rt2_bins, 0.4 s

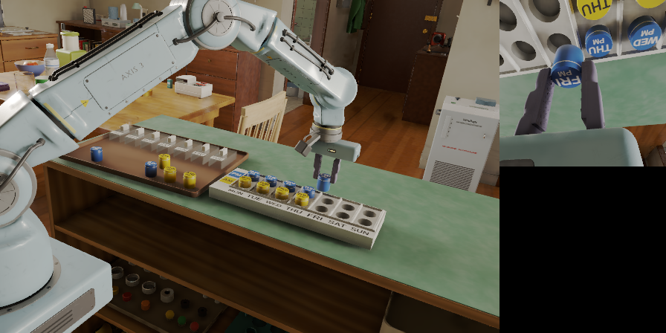R 614 -322 93, 0 0 -100, -1 100 0, 29. Base. Camera -247 -546 469, 83 39 -39, 45 -89 8

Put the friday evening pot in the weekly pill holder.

0 129 118 124 127 129 125 166 128 128 128
